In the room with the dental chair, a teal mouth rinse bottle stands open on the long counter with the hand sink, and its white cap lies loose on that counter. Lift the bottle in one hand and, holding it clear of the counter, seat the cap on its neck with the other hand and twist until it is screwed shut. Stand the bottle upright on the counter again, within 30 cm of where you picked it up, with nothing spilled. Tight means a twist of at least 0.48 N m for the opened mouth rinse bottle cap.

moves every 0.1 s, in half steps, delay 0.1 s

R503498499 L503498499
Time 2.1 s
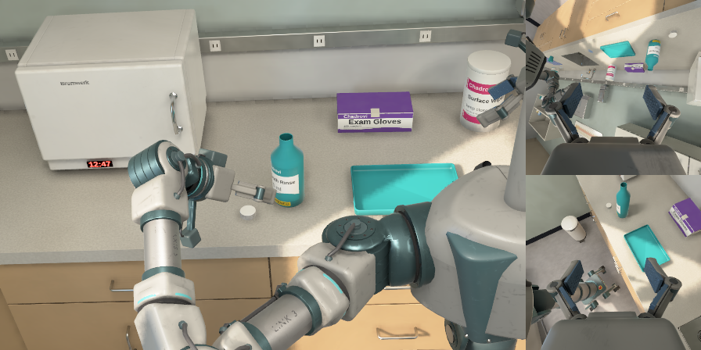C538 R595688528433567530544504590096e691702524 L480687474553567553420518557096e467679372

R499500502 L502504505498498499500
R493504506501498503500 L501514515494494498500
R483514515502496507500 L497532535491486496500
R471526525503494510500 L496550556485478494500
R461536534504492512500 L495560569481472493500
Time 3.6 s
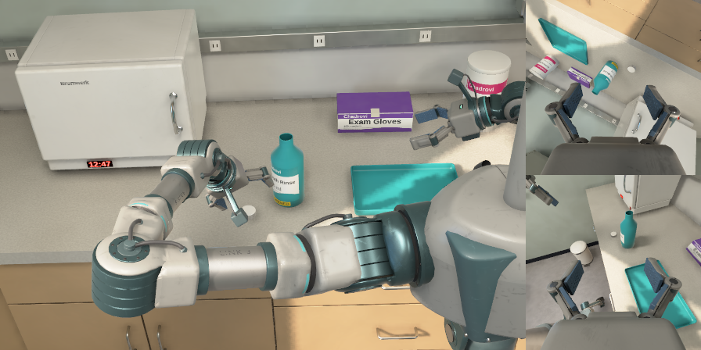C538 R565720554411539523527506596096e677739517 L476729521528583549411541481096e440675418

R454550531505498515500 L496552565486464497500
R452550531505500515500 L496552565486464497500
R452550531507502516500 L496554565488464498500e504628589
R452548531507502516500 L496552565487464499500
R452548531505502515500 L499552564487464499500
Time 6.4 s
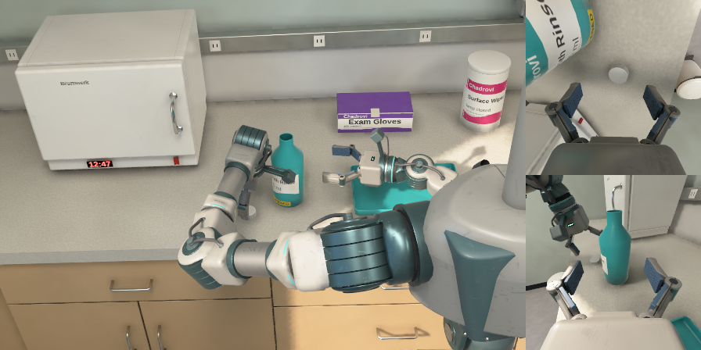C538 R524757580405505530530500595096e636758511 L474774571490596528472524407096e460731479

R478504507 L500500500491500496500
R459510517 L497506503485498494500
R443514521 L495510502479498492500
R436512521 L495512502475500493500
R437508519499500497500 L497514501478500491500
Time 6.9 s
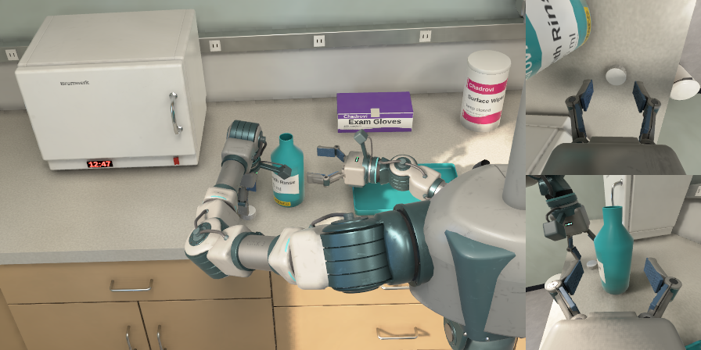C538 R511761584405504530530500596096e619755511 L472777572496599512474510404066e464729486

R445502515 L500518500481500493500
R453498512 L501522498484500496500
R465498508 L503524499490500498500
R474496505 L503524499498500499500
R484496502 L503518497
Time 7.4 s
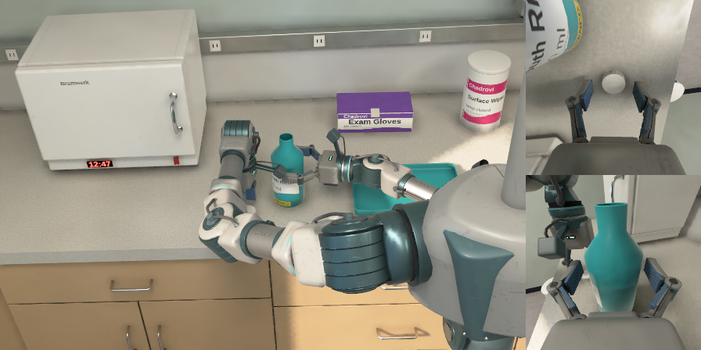C538 R499762589405505529529500596096e604747513 L472784573500600500474500403066e470728492

R492494499 L503508497
R499494497 L503500497
hold
hold
R505494498500500500460 L503496499500500500460
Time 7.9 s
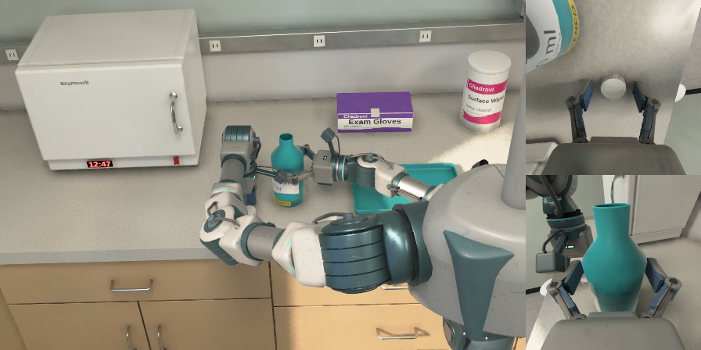C538 R497762589405506530530500595096e602745513 L472786573500600500474500403066e470729492

R503494497500500500460 L503496499500500500460
R503496497500500500460 L503496499500500500460
R503496497500500500460 L501496496500500500460
R504496495502500501490 L501496496500500500461
R504496495502500501490
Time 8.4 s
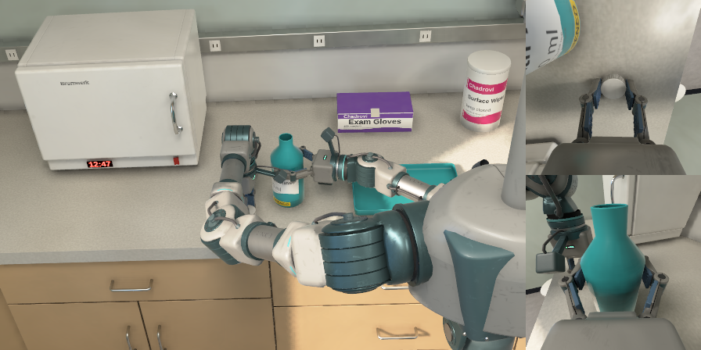C538 R497762589405505530530500596079e601745514 L472786573500600500474500403038e470729492

R503496497500500500490
hold
hold
hold
hold
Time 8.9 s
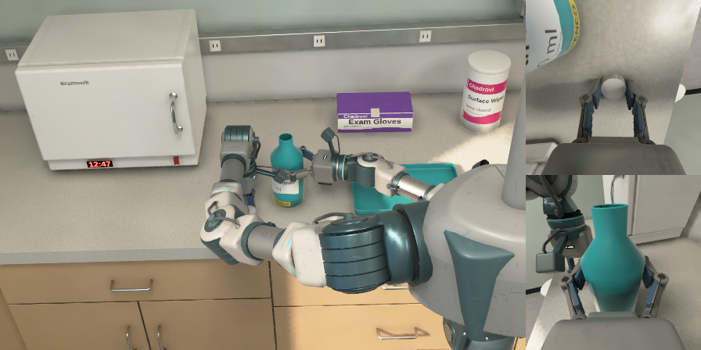C538 R497762589405505529529501596079e601745514 L472786573500600500474500403038e470729492

L503480499500498500500
L503462497500494500500
R504490495 L505436498500490500500
R504486495 L507414498500486500500
R505478498 L509400499500484500500
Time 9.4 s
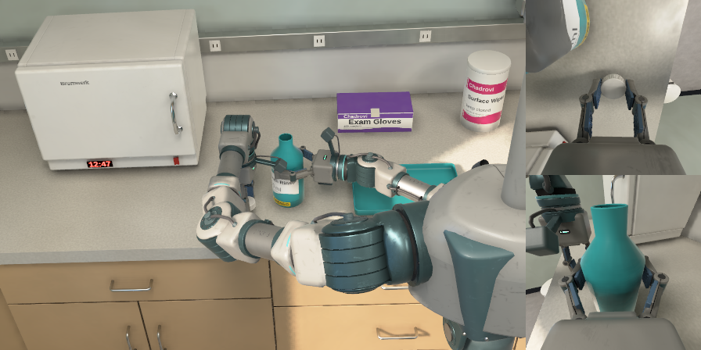C538 R497762589405506530530501595079e602745514 L472774573500600501482501402038e468725492

R506472496502500501500 L513394501498482499500
R505470493 L518392503498480499500
R505468493 L522394504500480500500e501448526
R505468493 L526396506499480502500e496430526
R505470491 L532398506498478499500e498418527
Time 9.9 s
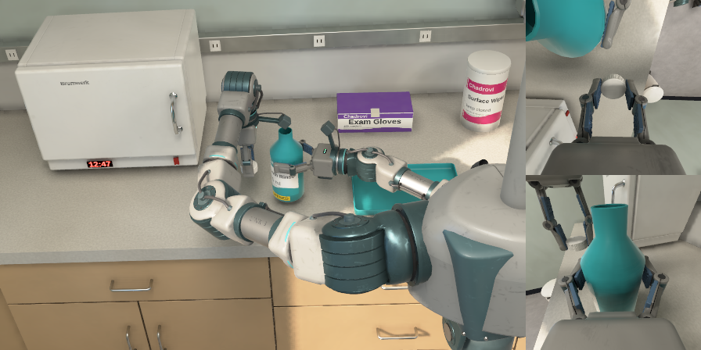C538 R497755589405505530530500595079e605746515 L476746575499600501500501400038e466712497

R503474486 L539400509498476499500e507420526
R504480484502500501500 L546406513498474499500e518418531
R503486486 L557420518500472500500e526426532
R503488486 L565434521501472498500e533434532
Re496498500 L561462519501474498500e534450528
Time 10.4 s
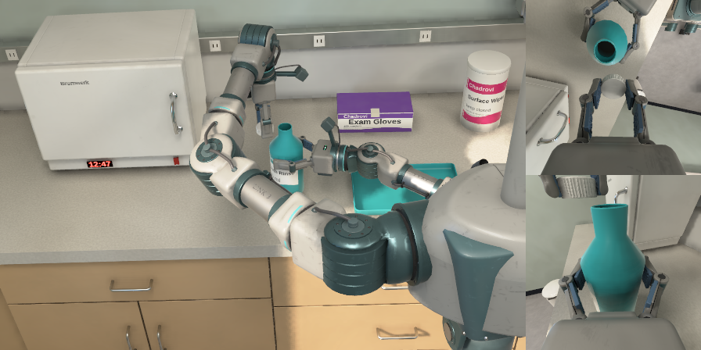C538 R497752586405505530530499595079e608746516 L489724579499600500525500403038e470691504

L551482518500480500500e533468521
L536496512500486500500e527488519
L524500505500492500500
L513500501501496498500
hold
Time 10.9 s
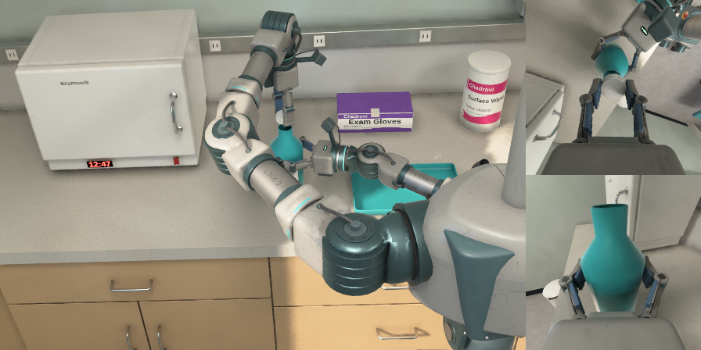C538 R497752586405505530530500596079e608746516 L498723583500600500537500407038e475687508

hold
L504496495
hold
hold
R507492494
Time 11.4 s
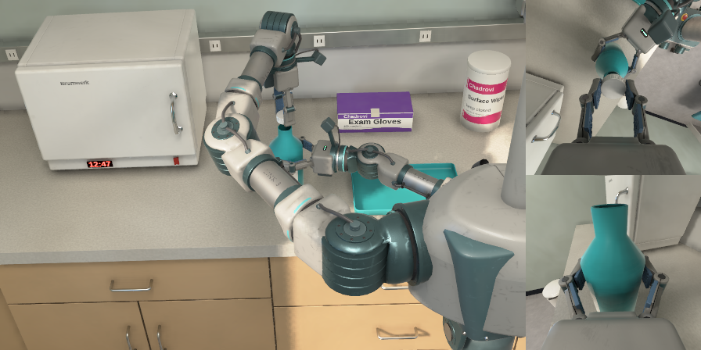C538 R497752586405505530530500595079e608746516 L498722583500600500537500407038e475687508

L504496495
hold
hold
hold
L503508497
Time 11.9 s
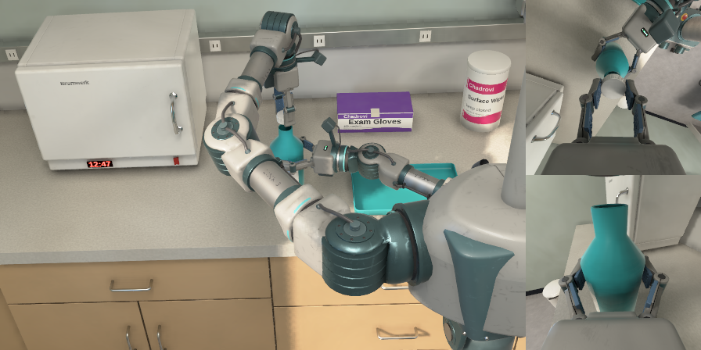C538 R497752585405505530530499595079e609747516 L498722583500600500537500407038e475687508

L503520499
L501520498
L501514498
L503508497
L504506495502494501500
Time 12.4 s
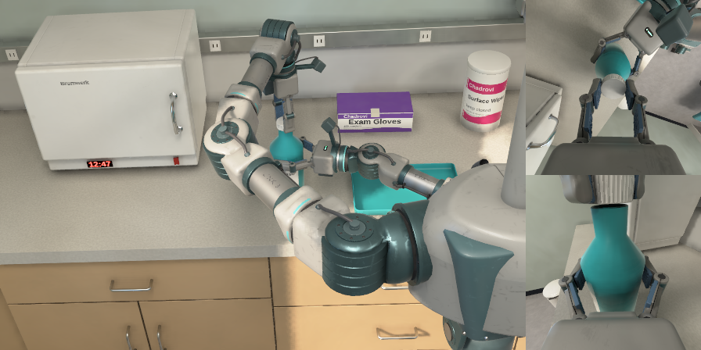C538 R497752585405505530530500595079e609747516 L497728583500600500537500407038e474690507

L503504497502468501500
L503502497500446500500
L503500497498460499500
L503500497
hold
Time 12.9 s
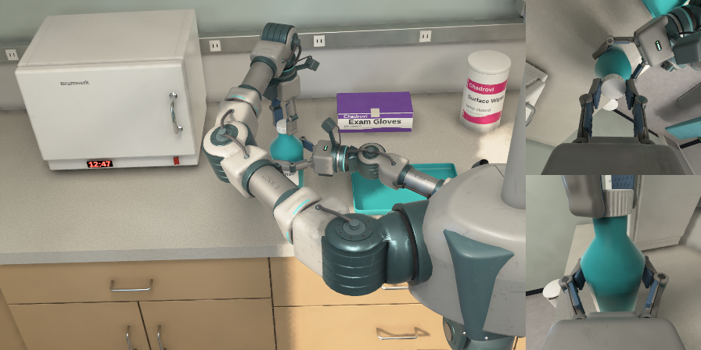C538 R497752585405505530530500595079e609747516 L497729583500600500562500421038e474691507

hold
hold
L504502495
L503506497500506500500
L503504497502532501500
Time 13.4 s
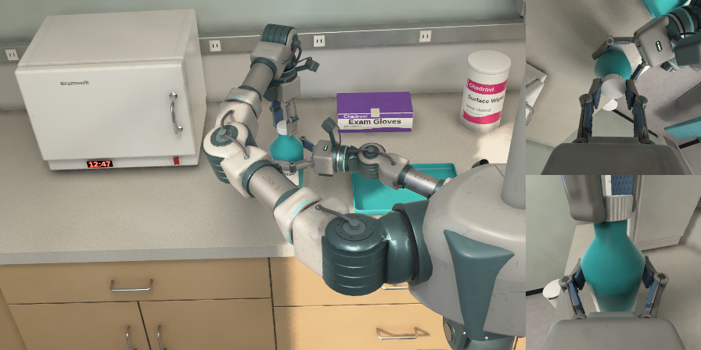C538 R497752585405505530530500595079e609747516 L497731583500600501560501420038e474692507

L504500495500562500500
L504498495499584502500
L503498497501596503500
L506500496502602501500
L504500495500602500500
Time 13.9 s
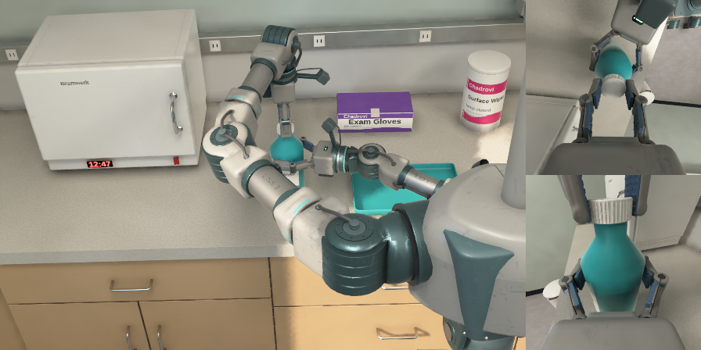C538 R497752585405505530530500595079e609747516 L498731583500600501487501401038e474691507

L503500497501602503500
L503500497501602503500
L504500495501602503500
L504500495502604501500
L504500495502602501500
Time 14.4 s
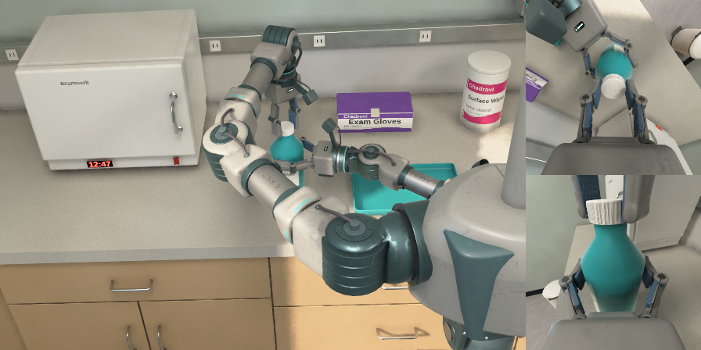C538 R497752585405504530530499595079e609747515 L498731583500600500411500455038e473690507

L503500497501602503500
L503500497501602503500
L503500497502602501500
L504500495502604501500
L504500495502604501500
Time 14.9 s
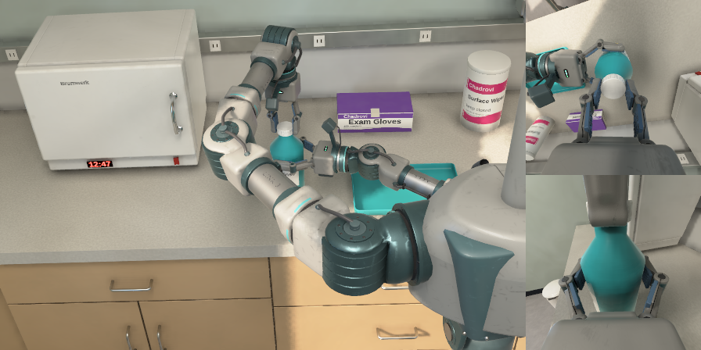C538 R497752585405504530530499595079e609747516 L498731583500600500412500548038e474689507

L503500497502602501500
L503500497502602501500
L503500497502602501500
L503500497503602499500
L503500497503602499500
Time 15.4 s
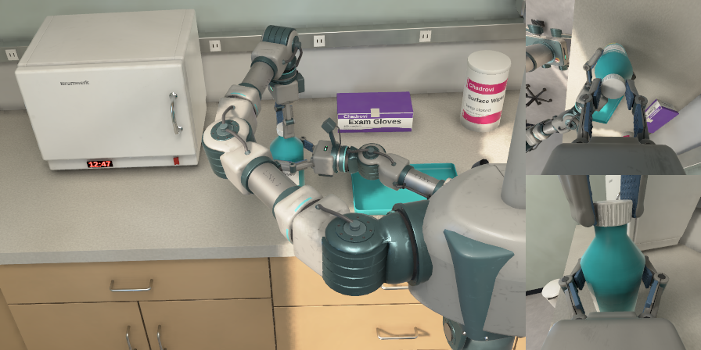C538 R497752585405505530530499595079e609747516 L498731583500600500489500599038e474688507

L504500495502604501500
L504500495502604501500
L503500497503602499500
L503500497503602499500
L504500495503602499500
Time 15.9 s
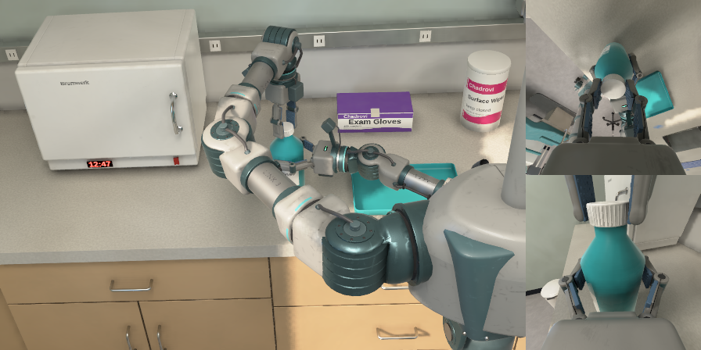C538 R497752586405505532532499595079e609747516 L497731583499600500575501566039e473688507

L504500495500596500500
L503498497500586500500
L503498497502574501500
L505498498502560501500
R505494493500494500490 L503498497502534501500
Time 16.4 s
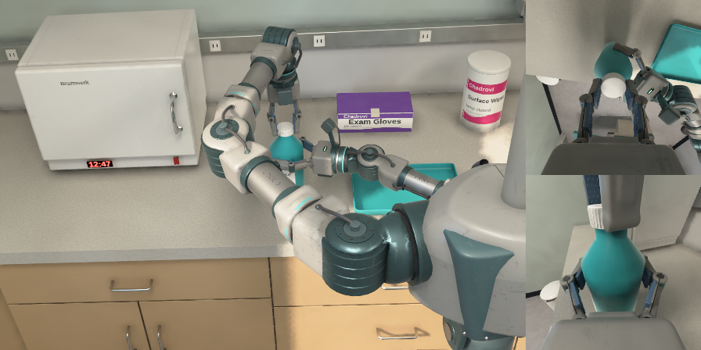C538 R497752586405505532532500595075e609747516 L497732583500600500600500502038e473688507

R503494493500496500490
R503492493500494500490
R505492493500494500490 L505496498501508498500
L505496498
hold
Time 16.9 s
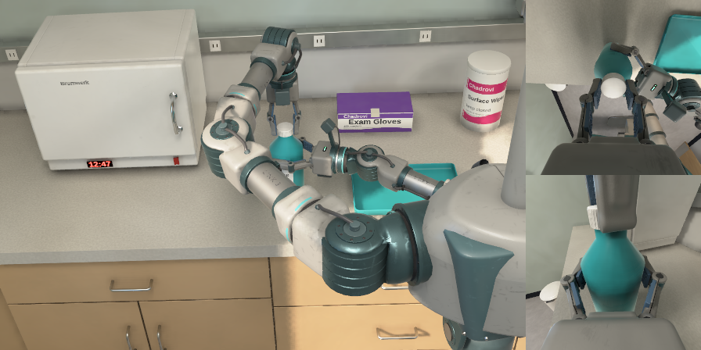C538 R497752586406505533533500594075e609747516 L497732583499600500600501499038e473688507

hold
hold
L503496497500508500524
hold
R506492496500496500500
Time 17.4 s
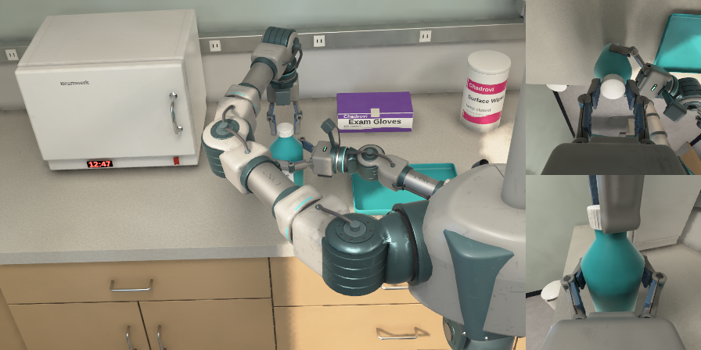C538 R497752585405504530530500595075e609747516 L498732583499600500600501497056e474688507

hold
hold
hold
R505498498 L504488495
R505506498 L503476493
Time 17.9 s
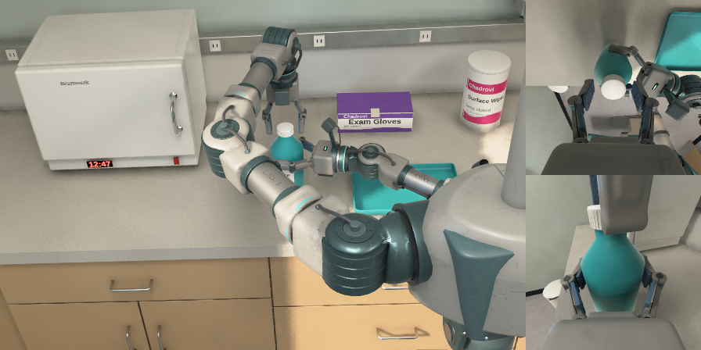C538 R497752585405505530530500595075e609747516 L498731583500600500600500495062e473688507

R504514495 L501468487505494498500
R502520494 L497466480510486495500
R502522494 L491468469514480492500
R501520496 L485472460516476491500
R503516497 L483478449517474489534
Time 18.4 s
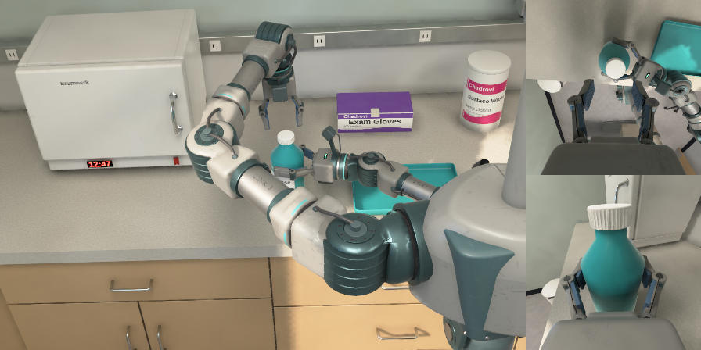C538 R497759585405505530530500595075e605748513 L495724577504599511599495509062e463686498

R504510495 L479484436518474488500
R505506498 L476488429516474487500
R505502498 L474492423514474486500
L475494426513478488500
R503500497 L478496436510484491500
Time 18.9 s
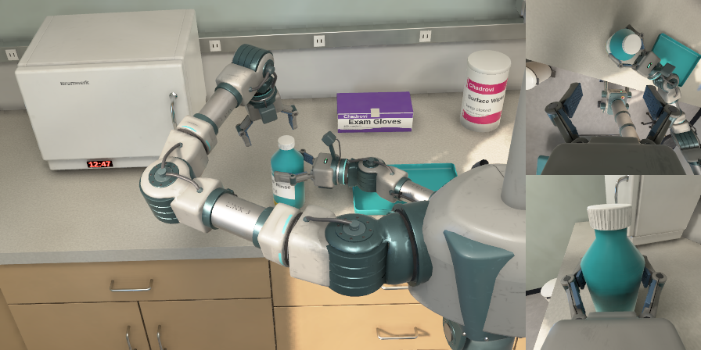C538 R497761585405504530530500595075e604748512 L488721558510595528593481531096e446690475

L484498453505488491500
L492498471
L498498484501498498500
L500496494501498498500
hold
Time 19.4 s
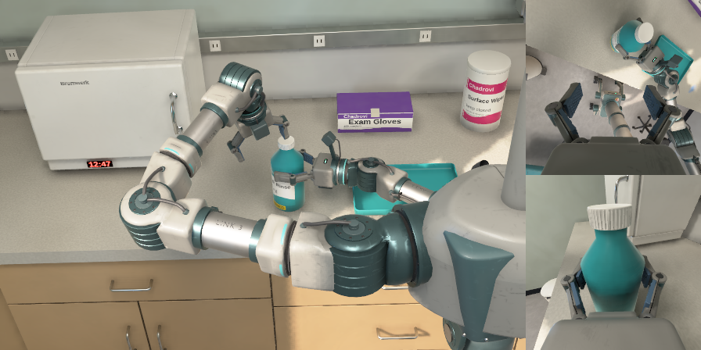C538 R497761585405504530530500595075e604748512 L485721551513594532590476536096e442691465

L503498499
hold
hold
hold
L502496501
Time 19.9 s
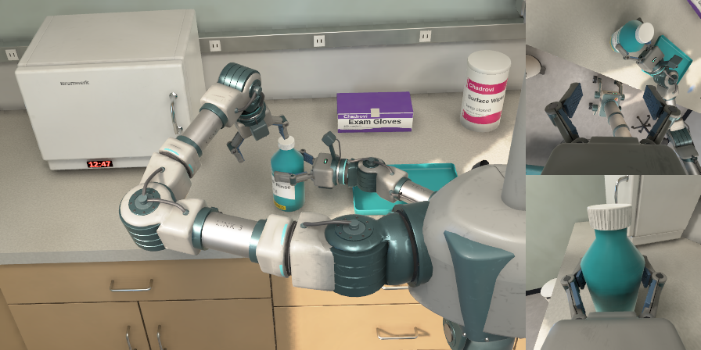C538 R497761585405504530530500595075e604748512 L485722551513594532590475536096e442691465

hold
hold
L501496498
hold
R503502497501500498521
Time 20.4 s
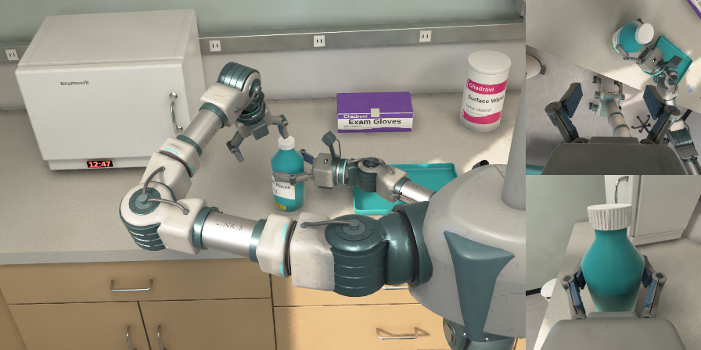C538 R497761585405504530530500595075e604748512 L484721551513594532590475536096e442691465

hold
R503498497
hold
R506494496
R516494493
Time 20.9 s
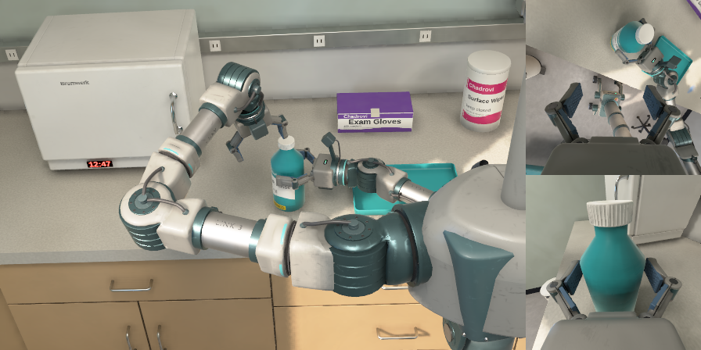C538 R497762585405505530530499595096e604748512 L484722551513594532590475536096e442691465

R531492491
R557488485
R575480477
R585472475
R583462474
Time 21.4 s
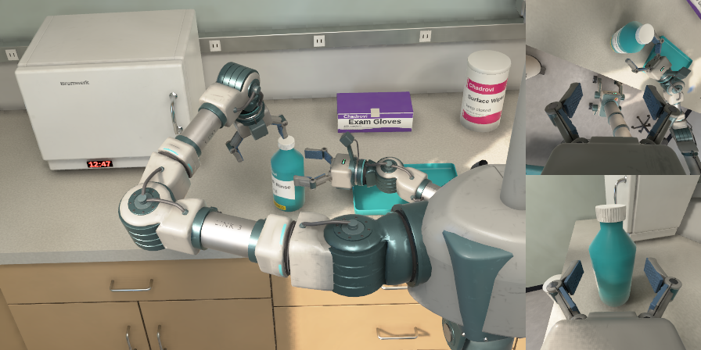C538 R512758581405505531531499595096e625755512 L484721551513594532590475536096e442691465

R569462475e575506505
R552464481
R534470490 L501498498
R520478493
R508488495
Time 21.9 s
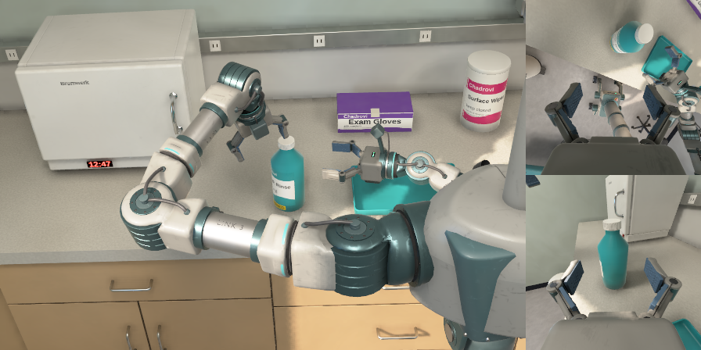C538 R524751577405505530530499595096e640755514 L485722552513594532590475536096e442691465

hold
hold
hold
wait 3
R503496499
hold
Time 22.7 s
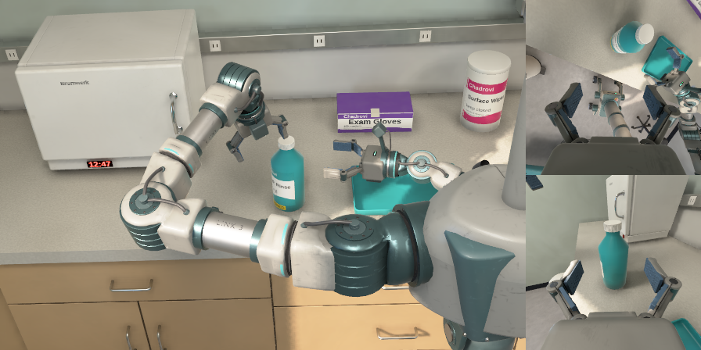C538 R524751577405505530530499595096e640756514 L484722552513594532590475536096e442691465

hold
hold
hold
hold
hold
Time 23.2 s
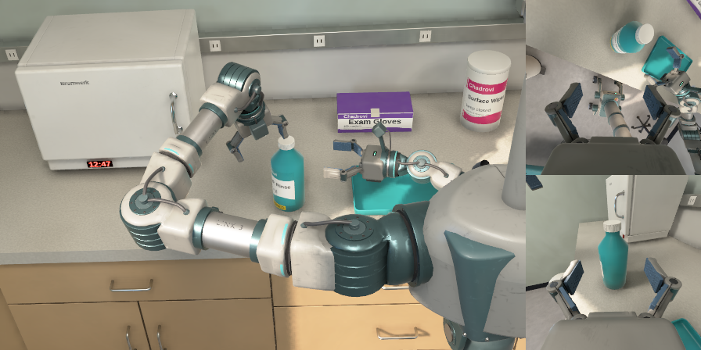C538 R524751577405505530530499595096e640755514 L484722552513594532590475536096e442691465

hold
hold
hold
hold
hold
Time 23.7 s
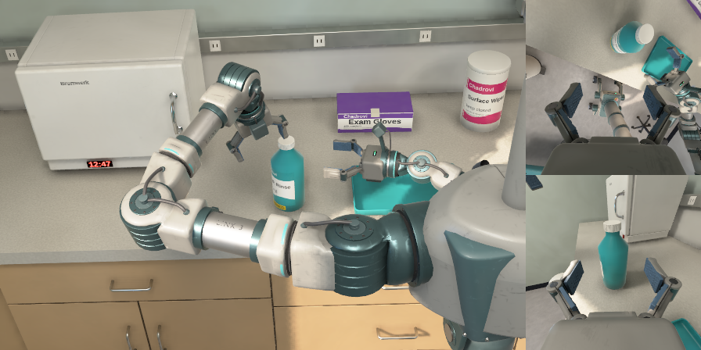C538 R524751577405505530530499595096e640755514 L484722552513594532590475536096e442691465

done
